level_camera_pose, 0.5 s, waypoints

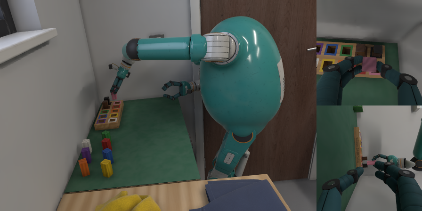R -9 527 1355, -95 -2 -30, 2 -100 0, 23, tips 0 -20 146, 12 19 147, -12 20 147. L -300 488 1359, -55 84 -3, -5 0 100, 23, tips 0 20 145, 12 -20 146, -12 -20 147. Base. Camera 1415, -4 41 91, 100 10 0
R498632589405498470502400500023t500500500i500500500m500500500 L425622590445584497495500600023t500500500i500500500m500500500 B500500500

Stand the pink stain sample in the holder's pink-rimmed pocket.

Rt500499501 L426629596445583498495499600008t500489496i500508497m500509497
